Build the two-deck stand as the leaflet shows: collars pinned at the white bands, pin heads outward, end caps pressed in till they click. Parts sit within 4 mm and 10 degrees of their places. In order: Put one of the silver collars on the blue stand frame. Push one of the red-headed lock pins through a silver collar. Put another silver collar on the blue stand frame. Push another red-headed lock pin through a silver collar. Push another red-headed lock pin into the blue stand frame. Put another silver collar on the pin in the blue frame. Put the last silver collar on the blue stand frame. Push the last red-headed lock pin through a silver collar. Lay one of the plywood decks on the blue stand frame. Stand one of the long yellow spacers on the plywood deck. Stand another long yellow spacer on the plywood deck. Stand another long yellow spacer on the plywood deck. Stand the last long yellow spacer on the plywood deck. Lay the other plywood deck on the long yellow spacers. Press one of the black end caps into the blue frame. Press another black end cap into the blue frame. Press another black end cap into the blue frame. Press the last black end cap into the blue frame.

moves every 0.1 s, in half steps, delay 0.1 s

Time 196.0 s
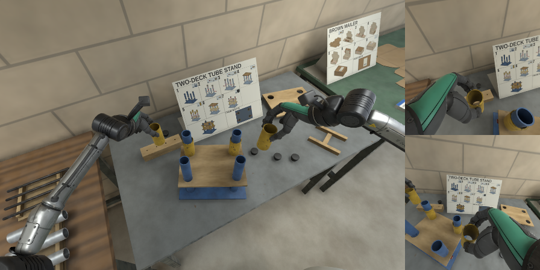C552 R548616343454588490490506599035t515521624i524571625m507571625r489543556l478542551e636595273 L453631360544588518548494412035t515480624i524430626m506430626r490457556l478459551e414600249

R421490446e466478517 L579432428500570497500
R440498457 L579434428499570498500
R464510474500500500500 L574440435499566498500
R485522489 L566448445499556498500
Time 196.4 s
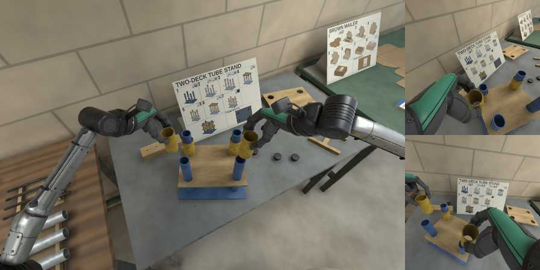C552 R530610331454588490491506599035t515521624i524571625m507571625r489543556l478542551e629589277 L471616341546588491492494401035t515480624i524430626m506430626r490457556l478459551e413598247

R499524498 L548470461499540498500
L526502479499522498500
L510516490
R499498498 L502510496499502498500
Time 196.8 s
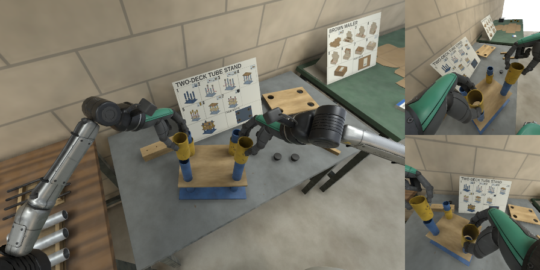C552 R528614330453588490491506599035t515521624i524571625m507571625r489543556l478542551e628591277 L481610331541588477462494408035t515480624i524430626m506430626r490457556l478459551e414598250

hold
hold
hold
R502500499 L499500498
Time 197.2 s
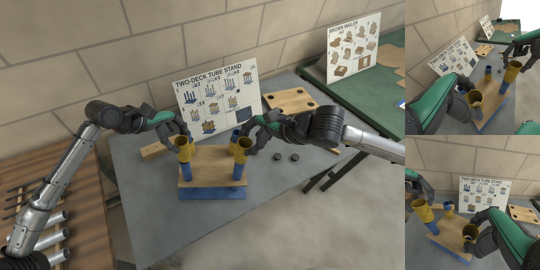C552 R527614330454588490491506599035t515521624i524571625m507571625r489543556l478542551e628591277 L481612331541588476462493408035t515480624i524430626m506430626r490457556l478459551e414598250

R500502500500500497500 L498502494503500500500
R501504502 L498502494
R501504502502500496500 L498502494503500500500
R500506500 L498504494
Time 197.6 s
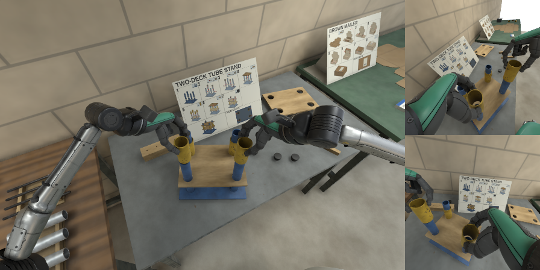C552 R528615330455589490491506599035t515521624i524571625m507571625r489543556l478542551e628591277 L481613330541588477462494408035t515480624i524430626m506430626r490457556l478459551e414598249

R500506500 L499504496503500500500
R499510498 L500506497
R502512499 L500508497
R502506499 L500510497
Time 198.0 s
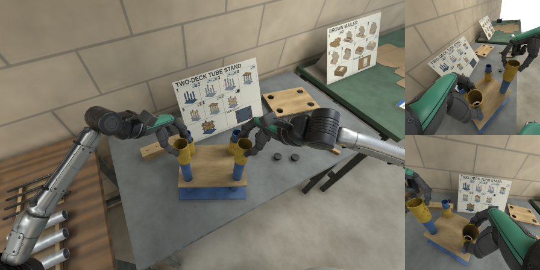C552 R528617331456589491491506599035t515521624i524571625m507571625r489543556l478542551e628591278 L481614330541589479462496408035t515480624i524430626m506430626r490457556l478459551e413598247

L500510497
L499506498
hold
hold
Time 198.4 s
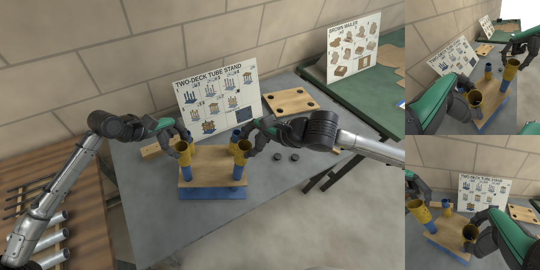C552 R528618331456589491491506599035t515521624i524571625m507571625r489543556l478542551e628592278 L481616329541589479461496408035t515480624i524430626m506430626r490457556l478459551e413599246

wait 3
L500496497
Rt503520495
hold
hold
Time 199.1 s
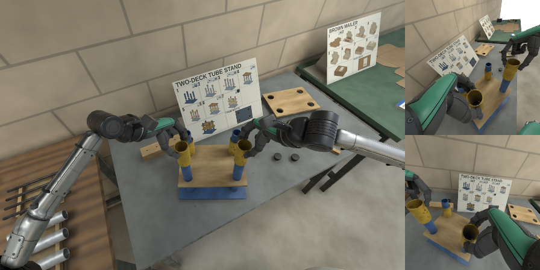C552 R528618331456589491491506599035t516521624i524571625m507571625r489543556l478542551e628592278 L481616329541589479462496408035t515480624i524430626m506430626r490457556l478459551e413599246

R499512498 L499512498
R499526498 L500526500501500502500
R500536500 L500536500
R502540499 L500542500
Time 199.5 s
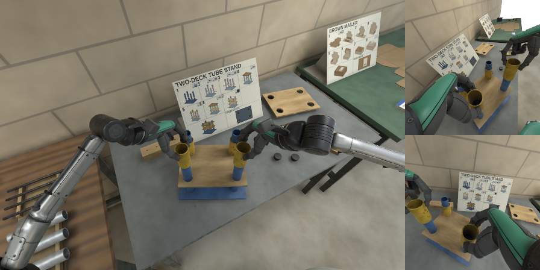C552 R527622331456589491491506599035t516521624i524571625m507570625r489543556l478542551e628593278 L480620329541589479462496408035t515480624i524430626m506430626r490457556l478459551e413599245

R502550499 L500550497
R499560498 L500560497
R499564498 L499564498
R500562500 L499562498
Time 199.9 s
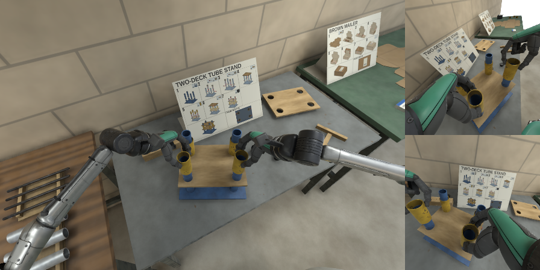C552 R527632331456589491491506599035t516521624i524571625m507570625r489543556l478542551e629598277 L481631329541589479462496408035t515480624i524430626m506430626r490457556l478459551e412601243

R502550499 L499552498
R500538497t501519496 L499540498
R500528497 L500528500
R500520500 L502520499
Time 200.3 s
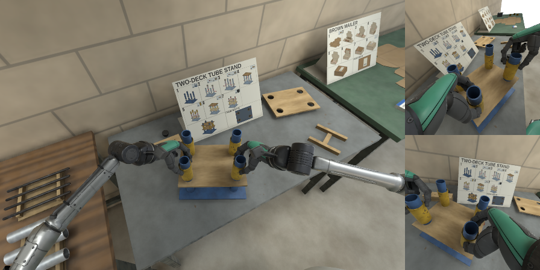C552 R527644331456589491491506599035t516521624i524571625m507570625r489543556l478542551e629604277 L480643329541589479461496408035t515480624i524430626m506430626r490457556l478459551e412602242

R502510499 L500510497
hold
hold
hold
hold
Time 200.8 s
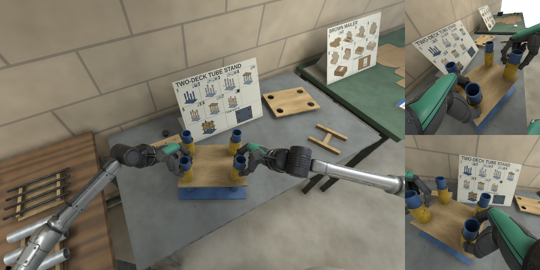C552 R527647330456589491491506599035t516520624i524571625m507570625r489543556l478542551e630605277 L480646329541589479462496408035t515480624i524430626m506430626r490457556l478459551e412602242

R500498500t500515497i499493499m500493498 L500498500t501485497i498509498m500508497
Rt500505499i500498499m500497499 Lt500495499i499503499m500503499
Rt500499500i500501500m500501500 Lt500501500i500499500m500499500
Rt500499500i500501500m500501500 Lt500501500i501498500
Rt501499500i500502500m500502500 Lt500501500i501498500m500498500
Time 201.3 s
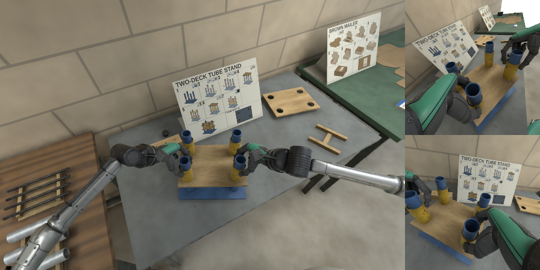C552 R527647331456589491491506599038t516519624i524572625m507571625r489543556l478542551e629605277 L480646329541589479462496408038t515482624i524429626m506429626r490457556l478459551e412602242

Rt501498500i500502500m500502500 Lt500502500i500498500m500498500
Rt500495500i500505500m500506500r500499501l500499501 Lt500505500i500494500m500493500r500501501l500501501
Rt499494500i500506500m500507500r501497503 Lt500506500i500492500m500492500r500501502l501502503
Rt499497500i499505500r500498506l501498505 Lt500503500i500494500r500502506l501502505
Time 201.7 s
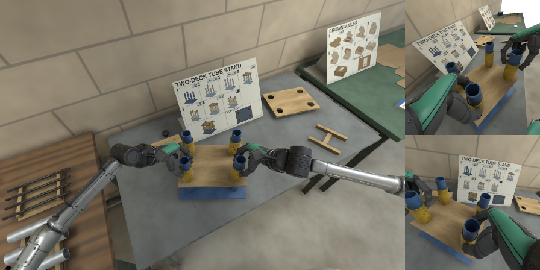C552 R527647330456589491491506599044t516516625i524575625m507575625r489542556l478542551e629605277 L480645329541589479462496408044t515484624i524425626m506425626r490457556l478459551e412602242

Rl501499504 Lr500501504
Rr500500503l501498504 Lr500503504
Rr500500502l501499503 Lr500502503l500500502
Rr500500502 Lm500501500r500501503
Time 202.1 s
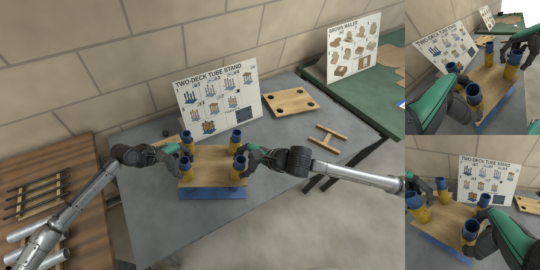C552 R527647330456589491491506599052t516513625i524580625m507580625r490540562l478539556e629605277 L480645329541589479462496408053t514487624i524419626m506419626r490460561l479461556e412602242

Rr500500502l500500502 L500500500l500500502
Rr500500502
Rr500500502l500500501 Lr500499501l501500502
Lr500499501
R502488499 L500488500r500499501
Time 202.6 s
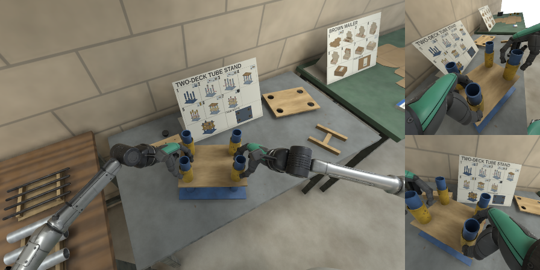C552 R527647330456589491491506599052t516513625i523580625m507580625r490540566l478539559e629605277 L480646329541589479462496408052t514487624i524419626m506420626r490460565l479461559e412602242

R504466499 L497470502
R508444501499500498500 L494452502r500500501
R511428502 L492442503
R522418506500504500500t499506500i500494500m500494500 L491428504
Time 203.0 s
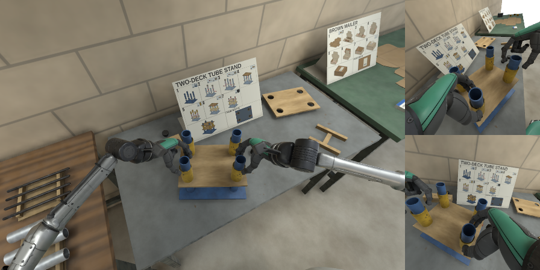C552 R528640331456589491491506599052t516513625i523580625m507580625r490540566l479539559e630602277 L480640330541589479462496408052t515487624i524419626m506420626r490460566l479461560e412602242

R535410512500508500500t499511500i500489500m500489500 L489416505
R555418522500516500500t500512500i500488500m500488500 L484416492t500494500i499506500m500506500
R575440532500528500500t500503500i500499500m500498500 L478426466t500489500i499511500m500512500
R578460533500530500500t501509498i500496499m499496498r500500498l500501499e528474477 L477444455t500488500i500512500m500512500
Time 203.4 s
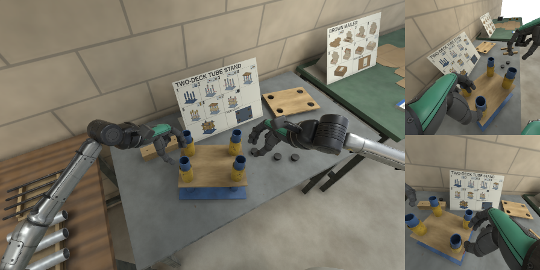C552 R536622334456589494498506600033t515522625i524570625m507570626r490540566l479539559e633595275 L477623330541589479462496408050t515486624i524421626m506421626r490460566l479461560e412600243

R560472526500524500500t500503500i500498500m500498500r500501500l500501501 L482462461t500494500i500506500m500506500
R536482516500514500500t500505499i500496499m500496499l501500500 L487478475t500497500i500504500m500503500
R513494508t500498501i500500501m500500501r500500501l501500501 Lm500502499
Rt500503500i500498500m500499500 L499498498t501492498i500506499m500505498r500500498l500500499
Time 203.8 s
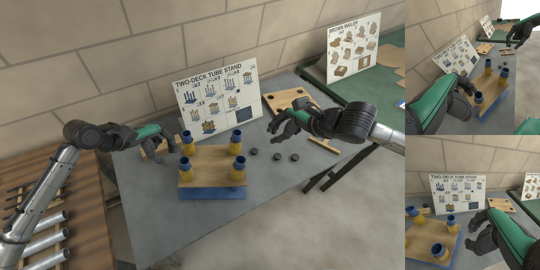C552 R550615339455589502516506599023t515528624i523567625m506567625r490541566l479539559e638591271 L472614322540589480462496408028t515476625i524432626m506433626r490460566l479461560e411598237

R500500500t501510498i499495499m500496499r500500497l500500498 Lt501498499i500502499m500501499r499500500l500500499
Rt500499500i500499500m500500501r500499500l500500501 Lt500499500i500499500m500499500r499500500l500499500
Rm500501501r500500501l500500501 Lt500502501r500500501l500500501
Ri501503501l500500501
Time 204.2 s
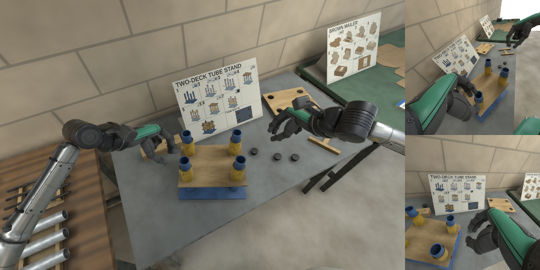C552 R550615339455589502516506599019t516531624i523565625m506565625r490540565l479539559e638591270 L472614322540589479462496408023t515472624i524434625m506434625r490460566l479461559e410598236

B501497501
B503492503
B506486506
B508480508
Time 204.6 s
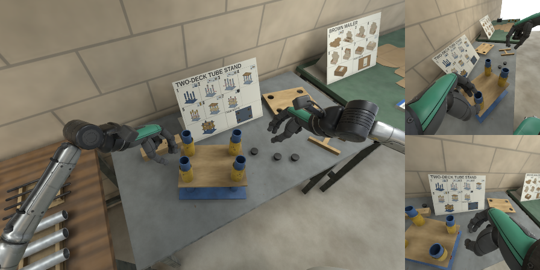C552 R551615340455589502515506599024t515527624i524567626m506566626r490540566l479539560e640591271 L473614322541589480462496408024t515473624i524433626m506434625r490460566l479461560e412598236

B510475511
B512469514
B515464516
B517459518
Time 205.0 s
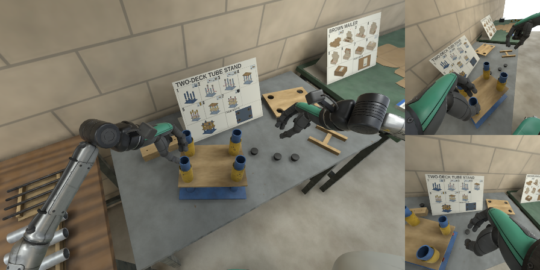C552 R557615343455589500512506599024t515527624i524567626m506566626r490540566l479539560e648591278 L481614323541589481465496406024t515473624i524433626m506434625r490460566l479461560e422598236

B518455520
B520451522
B522447523
B524443525
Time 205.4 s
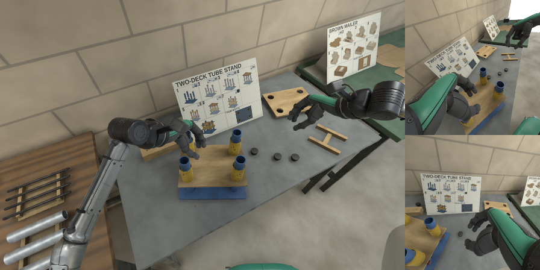C552 R571615352455589497505506600024t515527624i524567626m506566626r490540566l479539560e664591291 L496614326543589484472496404024t515473624i524433626m506434625r490460566l479461560e440598235

B525440527
B526438528
B527436528
B528434529
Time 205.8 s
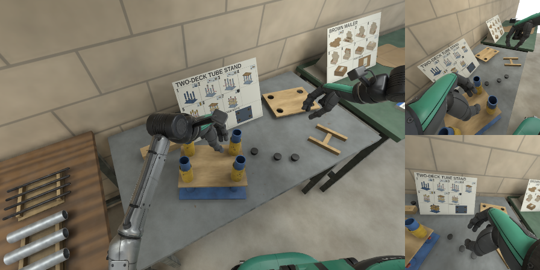C552 R586615364456589493497506600024t515527624i524567626m506566626r490540566l479539560e683591310 L513614332544589487480496402024t515473624i524433626m506434625r490460566l479461560e465598236

B528433530
B528433530
B528433529
B528433529
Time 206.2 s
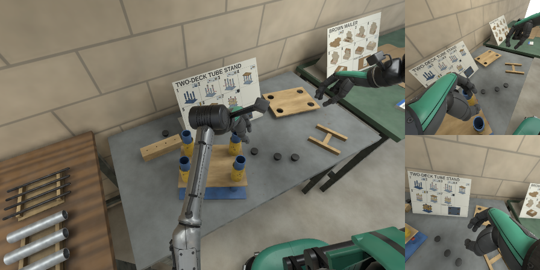C552 R599615376456589490489506599024t515527624i524567626m506566626r490540566l479539560e703591333 L530614338544589491487496401024t515473624i524433626m506434625r490460566l479461560e492598240

B528434529
B527436529
B526438528
B525440526
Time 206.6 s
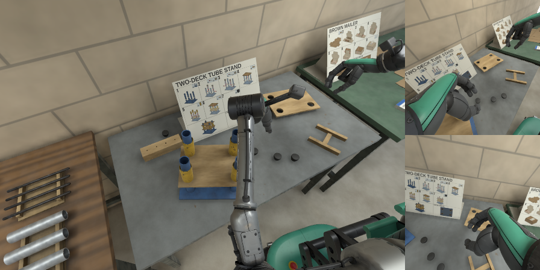C552 R615615393457589485480506598024t515527624i524567626m506566626r490540566l479539560e720591357 L549614349545589495497496400024t515473624i524433626m506434625r490460566l479461560e519598246

B524443525
B522446524
B521450522
B519454520
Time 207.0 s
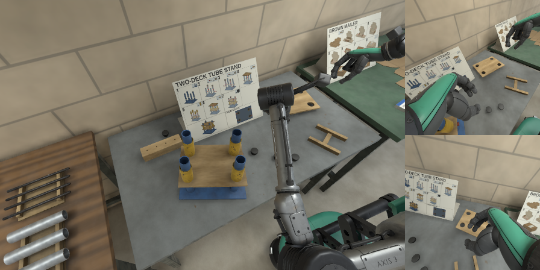C552 R626615407459589482472506596024t515527624i524567626m506566626r490540566l479539560e734591380 L564614358545589498505496400024t515473624i524433626m506434625r490460566l479461560e541598253

B517459518
B515464516
B513469514
B510474512
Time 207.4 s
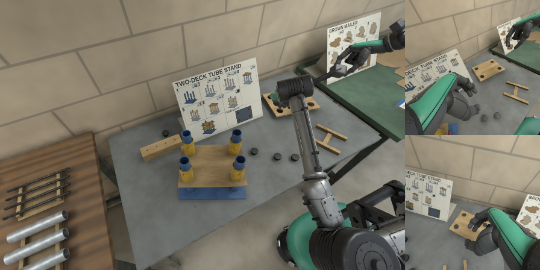C552 R632615416459589480468506594024t515527624i524567626m506566626r490540566l479539560e742591397 L572614364545589501509496401024t515473624i524433626m506434625r490460566l479461560e557598260

B508479509
B506485506
B503491504
hold
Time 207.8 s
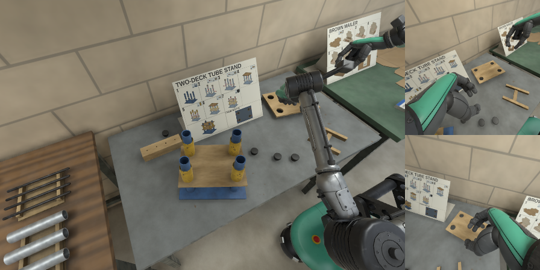C552 R636615422460589479465506593024t515527624i524567626m506566626r490540566l479539560e747591406 L578614368545589502512496401024t515473624i524433626m506434625r490460566l479461560e566598263

hold
hold
hold
hold
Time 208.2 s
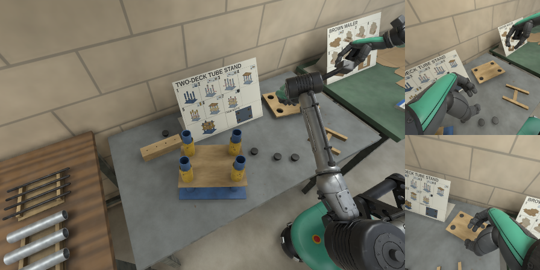C552 R636615422460589479465506593024t515527624i524567626m506566626r490540566l479539560e747591406 L577614368545589502513496401024t515473624i524433626m506434625r490460566l479461560e566598263

hold
R502496499 L502496499
Re498506504 Le498510504
Re496514505 Le497520507
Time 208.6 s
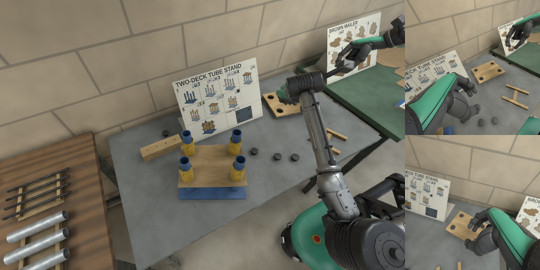C552 R636615422460589479465506593024t515527624i524567626m506566626r490540566l479539560e747591406 L578614368545589502513496401024t515473624i524433626m506434625r490460566l479461560e566598263

R500500500e493520507 Le495528511
Re491520509 L498496501e494532512
Re493524510 L500496500e492538516
Re491526511 L502496499e491540519
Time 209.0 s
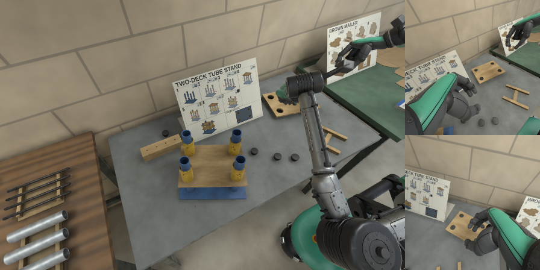C552 R636615422460589479465506593025t515527624i524567626m506566626r490540566l479539560e746595408 L578614368545589502513496401024t515473624i524433626m506434625r490460566l479461560e566604265

Re488528511 Le491542521
Re487528512 Le489544523
Re487530512 Le489546525
Re487530512 Le488544528
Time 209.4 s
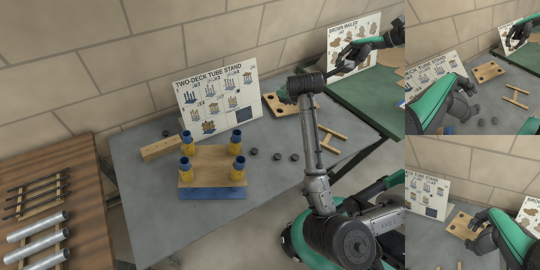C552 R636615422460589479465506593025t515527624i524567626m506566626r490540566l479539560e744601410 L578614368545589502513496401024t515473624i524433626m506434625r490460566l479461560e564613270

R499498498e487528512 Le490540527
R502500499e487524509 Le490536524
R502500499e490520507 L501500502e492530523
Re492516506 Le493524517
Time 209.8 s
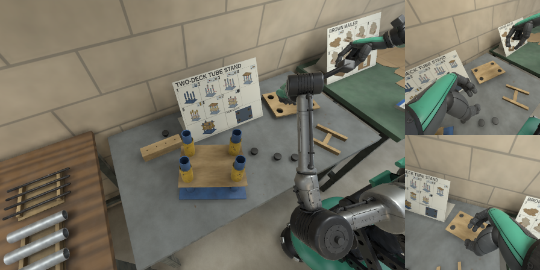C552 R636615422460589479465506593025t515527624i524567626m506566626r490540566l479539560e741607413 L578614368545589502513496401024t515473624i524433626m506434625r490460566l479461560e561622276

R500502500e494510505 L500502500e495516511
Re497506502 Le498508504
L502500499
hold
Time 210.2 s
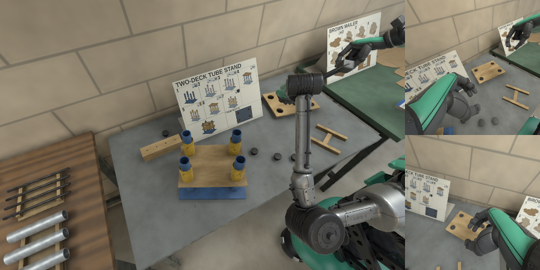C552 R636615422460589479465506593025t515527624i524567626m506566626r490540566l479539560e740610414 L578614368545589502513496401024t515473624i524433626m506434625r490460566l479461560e560625278

hold
R500502500
hold
R503514508493508500500 L502510513496494498500
R508532521483522500500 L507524530491484494500
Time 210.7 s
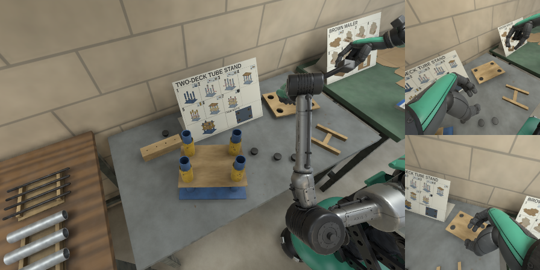C552 R636615422460589479465506593025t515527624i524567626m506566626r490540566l479539560e740610414 L578614368545589502513496401024t515473624i524433626m506434625r490460566l479461560e560625278

R511554536473534500500 L510542552483474490500
R514568547467544502500 L514558571476466488500
R517576552463550500500 L517568582473458487500
R517578552461550501500 L519572588472454485500
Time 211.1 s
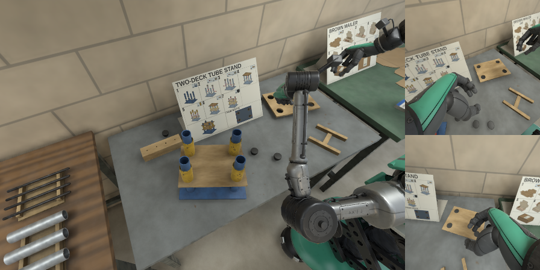C552 R638626428453584473487524596025t515527624i524567626m506566626r490540566l479539560e741614415 L580622378551586500530483406024t515473624i524433626m506434625r490460566l479461560e559626286

R516576550461550501500 L520574589471452487500e495504582
R518578549461550501500 L520574589471452487500e500502586
R518578549461550501500 L518574590471452487500e507506591
R518576549461550501500 L518574590471452487500e513508594
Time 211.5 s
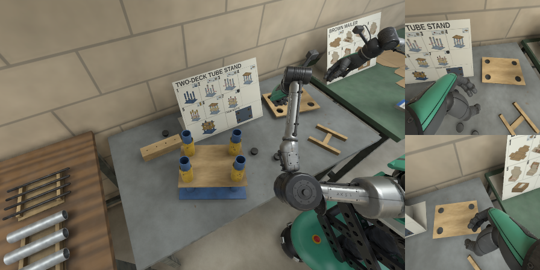C552 R642643439441575469522551583025t515527624i524567626m506566626r490540566l479539560e743622416 L585638397559580501556459428024t515473624i524433626m506434625r490460566l479461560e558628303

R517578547461550501500 L520574589471452487500e522508595
R517578547461550501500 L521574588471452487500
R515576546461550501500 L521574588472452485500
R514576544463548500500 L519576588472452485500
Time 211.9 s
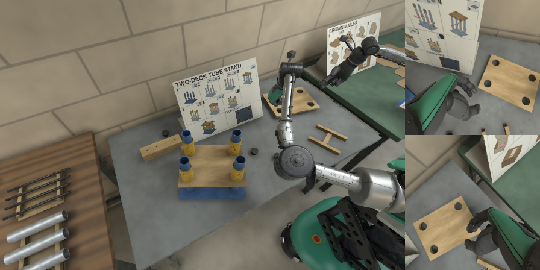C552 R645659450429565473547572551025t515527624i524567626m506566626r490540566l479539560e743629416 L590653417567574505570440463024t515473624i524433626m506434625r490460566l479461560e563630324

R512562538468540501500 L518572583472454485500
R511546529476530500500 L518564576473456487500
R506526515487518499500 L515550558480466492500
R504508505497508500500 L510534542486476495500
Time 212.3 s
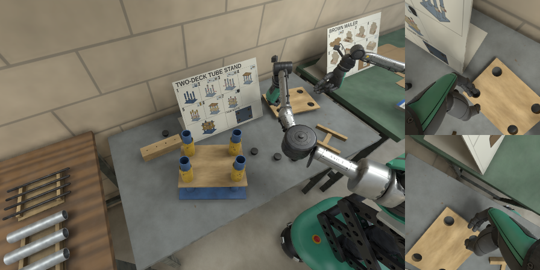C552 R648673458421559481557581515025t515527624i524567626m506566626r490540566l479539560e741635417 L594668436571569513569428502024t515473624i524433626m506434625r490460566l479461560e575632345

R502500499500502500500 L505520524493484497500
hold
hold
hold
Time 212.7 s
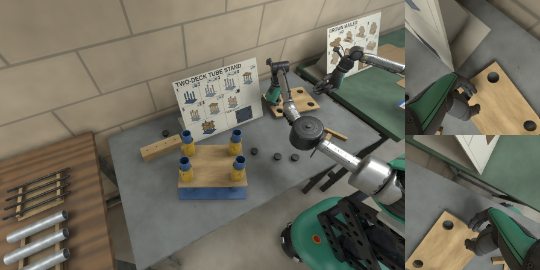C552 R648674459421558483557581512025t515527624i524567626m506566626r490540566l479539560e740636416 L596674442571568517567427515024t515473624i524433626m506434625r490460566l479461560e583633352

hold
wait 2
R499498498
hold
hold
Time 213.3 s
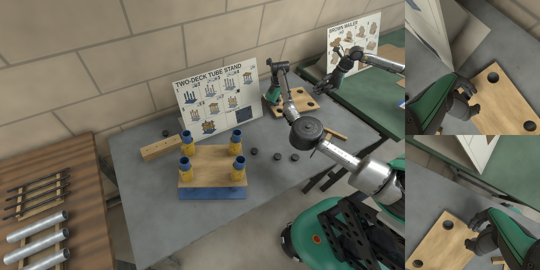C552 R648674459421559483557581512025t515527624i524567626m506566626r490540566l479539560e740636417 L596674442571568517567427515024t515473624i524433626m506434625r490460566l479461560e582633352

R497516500
R496534501
R496542501
R498540501
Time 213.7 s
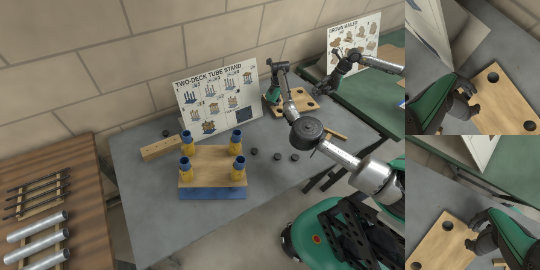C552 R648678459421558482557581512025t515527624i524567626m506566626r490540566l479539560e740637416 L596673442571568517567427515024t515473624i524433626m506434625r490460566l479461560e582633352

R494534499
R490522497
R485510496
R481504494
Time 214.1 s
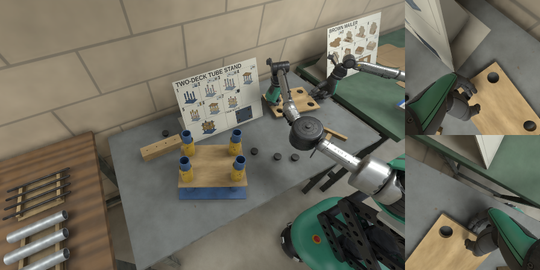C552 R646685459421559482557581512025t515527624i524567626m506566626r490540566l479539560e739640416 L596674442571568517567427515024t515473624i524433626m506434625r490460566l479461560e582633352

R481502494
R482500496m500502500
R488500497
hold
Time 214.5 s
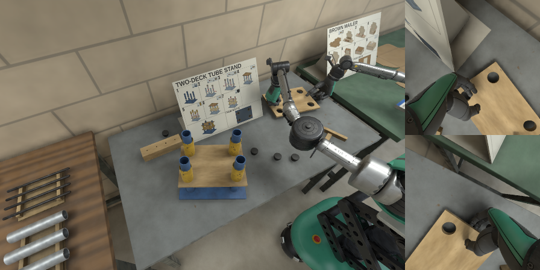C552 R643686458421559483557581512024t515527624i524567626m506565625r490540566l479539560e736640416 L596673442571568517567427515024t515473624i524433626m506434625r490460566l479461560e582633352

Rm500503500
hold
Rt500503500i500496500m500502501
Rt500505500i500494500m500502501
Ri500494500
Rt500504500i500500499
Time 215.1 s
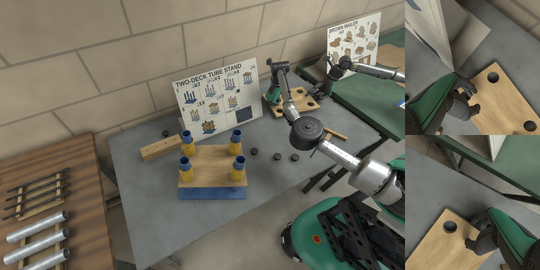C552 R642686458421559483558581512021t515529624i524564626m506566625r490540566l479539560e735640416 L596674442571568517567427515024t515473624i524433626m506434625r490460566l479461560e582633352

Rt500504500
Rt500504500
Rt500504500
Rt500504500i499501500
